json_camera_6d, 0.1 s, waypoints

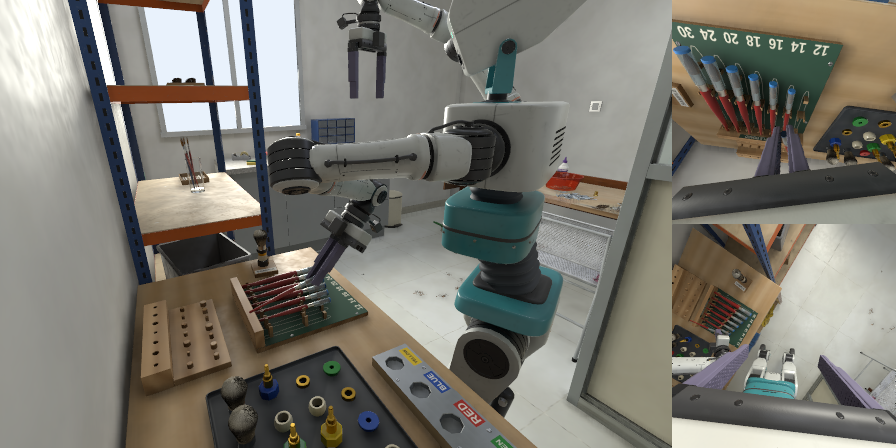R 94 -386 995, 2 94 34, 62 -28 73, 128. L -54 135 831, -55 83 1, 63 42 -65, 11. Base. Camera 1316, -2 -94 -34
{"right": {"position": [0.094, -0.386, 0.995], "rotation": [-0.785, -0.198, 0.588, 0.620, -0.279, 0.733], "gripper": 0.128}, "left": {"position": [-0.054, 0.135, 0.831], "rotation": [0.552, 0.353, 0.756, 0.625, 0.424, -0.655], "gripper": 0.011}, "base": [0.000, 0.000, 0.000]}

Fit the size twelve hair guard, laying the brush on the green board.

{"right": {"position": [0.095, -0.387, 0.996], "rotation": [-0.785, -0.198, 0.588, 0.620, -0.279, 0.734], "gripper": 0.128}, "left": {"position": [-0.030, 0.157, 0.825], "rotation": [0.608, 0.464, 0.645, 0.539, 0.355, -0.764], "gripper": 0.000}, "base": [0.000, 0.000, 0.000]}
